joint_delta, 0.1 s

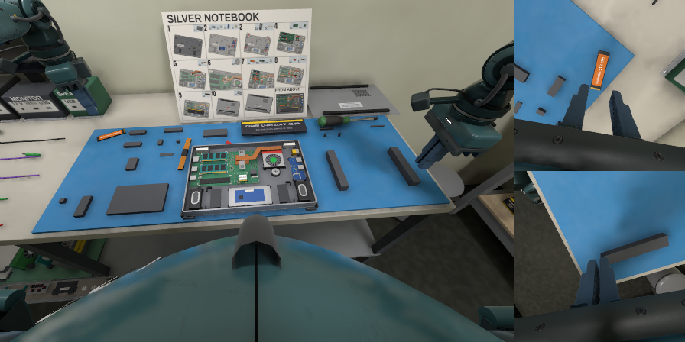R joints 88 75 -85 111 -89 93 -52, 402 -364 101, 0 0 -100, 100 -5 0, 4. L joints 102 41 -114 42 -72 86 118, 590 444 111, -1 0 -100, 88 48 -1, 29. Torso joints 369. Base. Head 0 52. Camera 105 0 440, 62 0 -78, 0 -100 0

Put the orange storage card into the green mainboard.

R500500500500500500500503 L465502502504499464502500 B500500500
